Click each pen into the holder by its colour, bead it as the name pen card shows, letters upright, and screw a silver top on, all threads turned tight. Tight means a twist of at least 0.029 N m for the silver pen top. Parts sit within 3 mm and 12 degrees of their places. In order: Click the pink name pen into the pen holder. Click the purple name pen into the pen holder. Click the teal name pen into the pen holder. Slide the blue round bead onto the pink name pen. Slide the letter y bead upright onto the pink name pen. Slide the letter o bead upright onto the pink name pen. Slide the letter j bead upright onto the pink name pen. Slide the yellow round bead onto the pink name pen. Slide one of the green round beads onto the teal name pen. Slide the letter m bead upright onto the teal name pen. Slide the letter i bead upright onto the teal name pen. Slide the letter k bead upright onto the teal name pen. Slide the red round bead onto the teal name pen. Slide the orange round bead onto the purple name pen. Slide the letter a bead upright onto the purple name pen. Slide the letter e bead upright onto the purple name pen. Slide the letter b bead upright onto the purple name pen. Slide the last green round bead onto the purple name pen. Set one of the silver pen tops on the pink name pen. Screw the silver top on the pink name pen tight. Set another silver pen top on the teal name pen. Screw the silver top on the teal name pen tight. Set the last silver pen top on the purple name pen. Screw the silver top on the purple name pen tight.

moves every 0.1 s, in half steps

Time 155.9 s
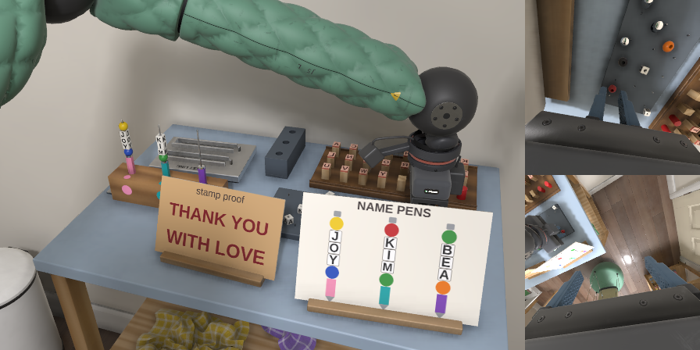C532 R587560355500600500584500446110e622532237 L553630402500600500524500597022e434530407

L495514497
L495520497
L497520499
L498514501
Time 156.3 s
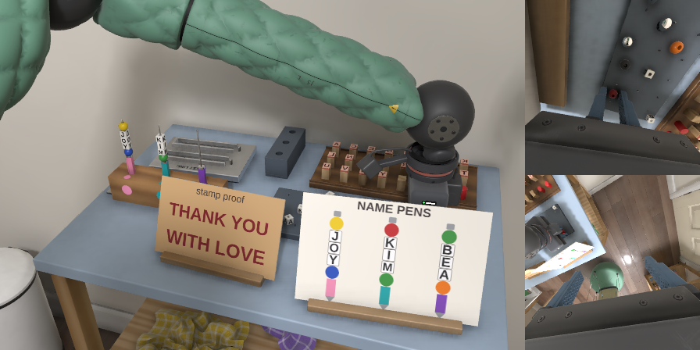C532 R587560355500600500584500446110e622532237 L553635402500600500524500597022e434532407

hold
hold
L497496499500500500478
hold
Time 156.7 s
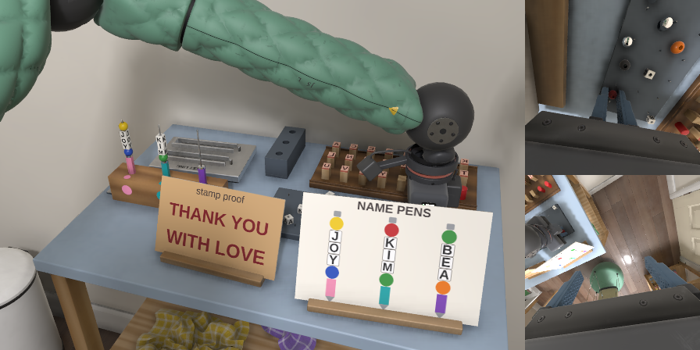C532 R587560355500600500584500446110e622532237 L553635402500600500524500597016e434533407

hold
hold
L496490499
L494474500e503496497
L483456506501504497500
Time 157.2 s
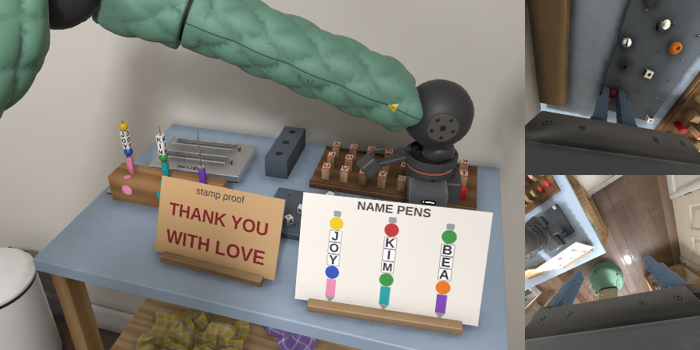C532 R587560355500600500584500446110e622532237 L553634402499600500524500597014e434531407

L454444520500512500500
L424440532500518500500
L407444538500520500500e415490516
L404452541500520500500e412494515
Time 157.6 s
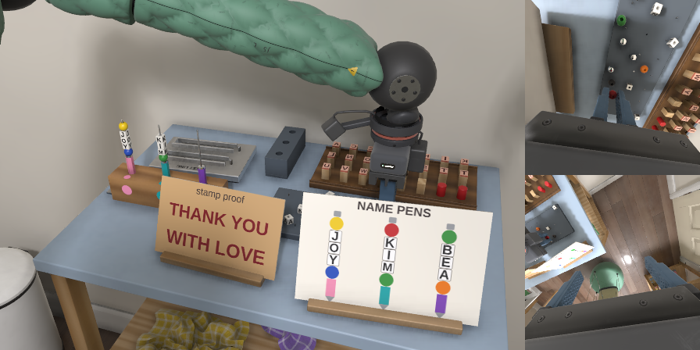C532 R586560355500600500584500446110e622532237 L538621408500600501536499593014e417526409

L406456540498522501500e416500514
L406456540499522503500
L404454541501522502500
L404456541500522500500
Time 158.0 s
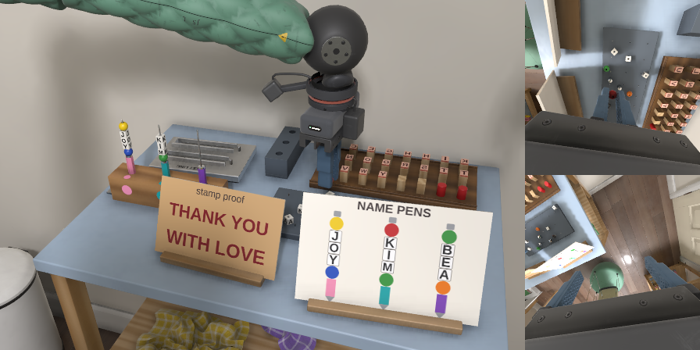C532 R587560355500600500584500446110e622533237 L517612417500600500551500586014e394524411

L404456541500522500500e413506500
L402454540500522500500e414506495
L405454538501522502500e420510493
L406456540501522502500e422514493
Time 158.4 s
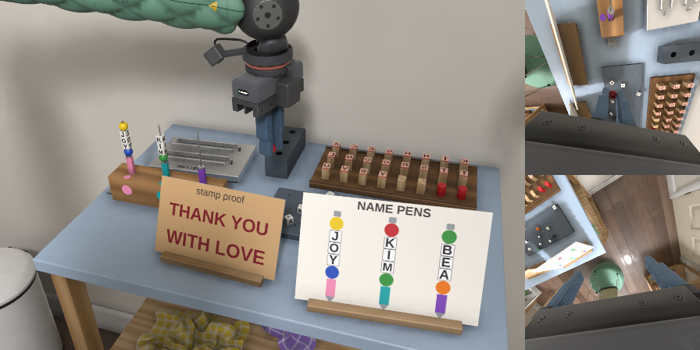C532 R586560355500600500584500446110e622533237 L496602426500600500565499576014e372525409

L404456541500522500500e421516491
L406458540498520501500e427518489
L400466542501522502500e426524487
L400478542501522502500e430528488
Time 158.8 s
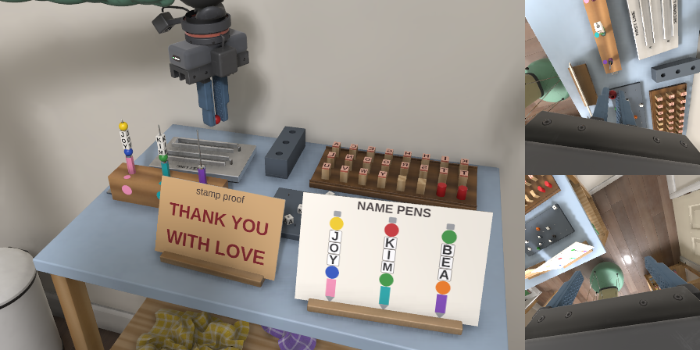C532 R586560355500600500584500446110e622533237 L475594435500600500577500564014e352529405

L398488543500522500500e428534486
L409496537500522500500e439534489
L433504527501516502500e462528494
L457506517501510502500e482518498
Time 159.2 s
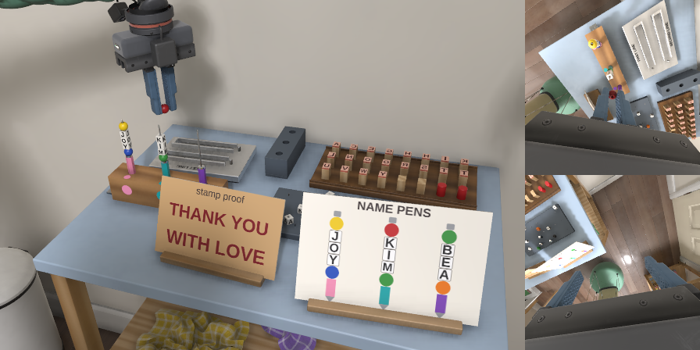C532 R586560355500600500584500446110e622533237 L455593443500600500586500551014e336536401

L483502506
hold
hold
hold
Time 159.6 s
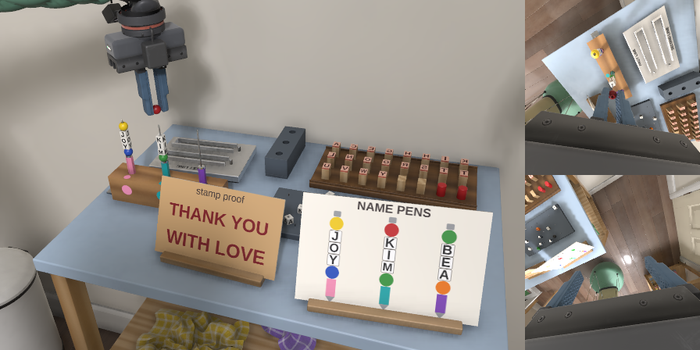C532 R586560355500600500584500446110e622533237 L453594444500600500587500550014e334537400

hold
hold
hold
L503496495
hold
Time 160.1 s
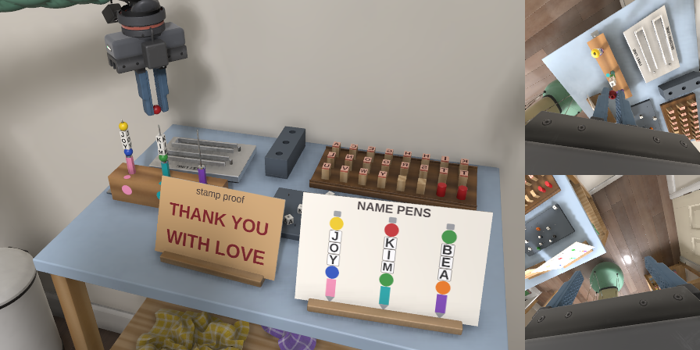C532 R586560355500600500584500446110e622533237 L453594444500600500587500550014e334536400

hold
hold
L499512498
L500526500
L500526500
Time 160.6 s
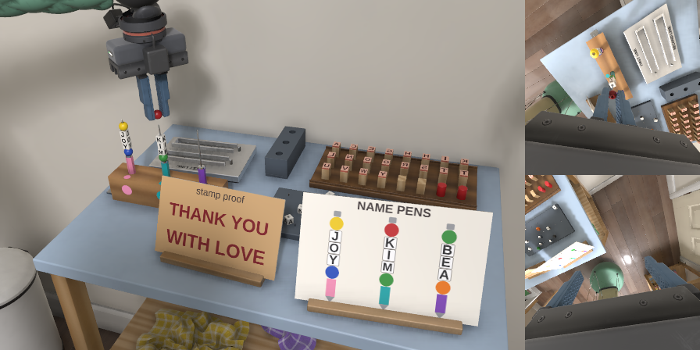C532 R586560355500600500584500446110e622533237 L453597444500600500587500550014e334538401

L499518498
L499516496
L499520496
L499518498
